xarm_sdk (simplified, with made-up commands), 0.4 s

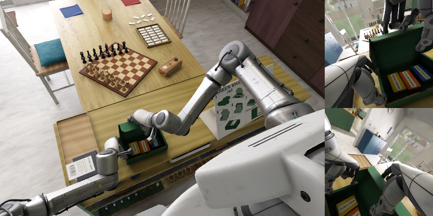R 543 27 922, 16 8 -98, 87 45 18, 56, tips 11 2 134, 16 102 135, 7 47 80, -11 43 71. L 507 118 827, -1 -34 -94, -100 -3 2, 38, tips 12 -12 133, 17 -86 135, 7 -47 75, -11 -44 66. Base. Camera 73 176 1779, 50 -29 -82, -43 -90 6
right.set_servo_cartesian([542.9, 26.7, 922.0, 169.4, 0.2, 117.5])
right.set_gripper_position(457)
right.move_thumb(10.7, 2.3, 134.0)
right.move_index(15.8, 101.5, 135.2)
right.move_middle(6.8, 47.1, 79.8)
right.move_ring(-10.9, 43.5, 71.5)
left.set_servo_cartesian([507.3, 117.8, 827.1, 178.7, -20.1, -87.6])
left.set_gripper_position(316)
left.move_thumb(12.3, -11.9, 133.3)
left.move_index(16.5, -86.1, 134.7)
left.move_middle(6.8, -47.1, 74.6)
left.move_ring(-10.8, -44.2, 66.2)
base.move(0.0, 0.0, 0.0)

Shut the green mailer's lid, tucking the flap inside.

right.set_servo_cartesian([488.6, 29.8, 915.8, 182.0, 0.0, 117.3])
right.set_gripper_position(449)
right.move_thumb(11.1, 2.2, 134.0)
right.move_index(16.4, 98.8, 135.9)
right.move_middle(6.8, 47.2, 80.7)
right.move_ring(-10.8, 43.2, 70.8)
left.set_servo_cartesian([506.1, 117.5, 816.6, 178.8, -19.9, -87.7])
left.set_gripper_position(192)
left.move_thumb(12.3, -16.4, 133.9)
left.move_index(15.8, -84.7, 135.3)
left.move_middle(6.8, -47.1, 74.7)
left.move_ring(-10.8, -44.1, 66.8)
base.move(0.0, -0.1, 0.0)
